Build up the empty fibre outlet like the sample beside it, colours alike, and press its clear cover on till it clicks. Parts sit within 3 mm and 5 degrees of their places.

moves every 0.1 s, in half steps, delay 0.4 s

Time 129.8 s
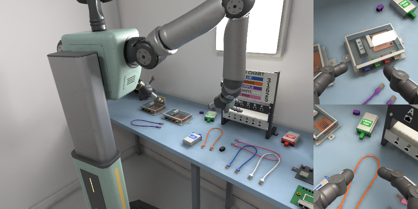C524 R573620495500571571600500499033t500474645i523603629m500525647r477601631e560497420 L497624561566571525536500407050t500534645i523397629m500467646r477398629e379621525

hold
hold
hold
hold
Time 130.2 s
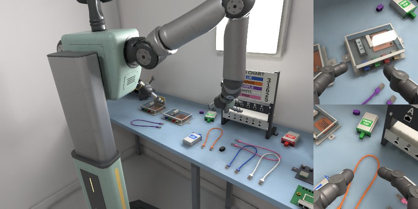C524 R573620495500571571600500499033t500474645i523603629m500525647r477601631e560497420 L497624561566571525536500407050t500534645i523397629m500467646r477398629e379621525

L497498499
hold
hold
hold
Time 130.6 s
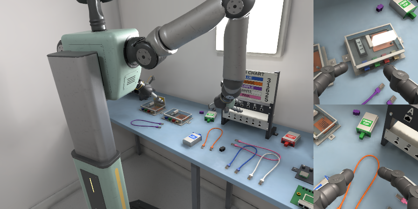C524 R573620495500571571600500499033t500474645i523603629m500525647r477601631e560497420 L497624561566571525536500407050t500534645i523397629m500467646r477398629e379621525

done
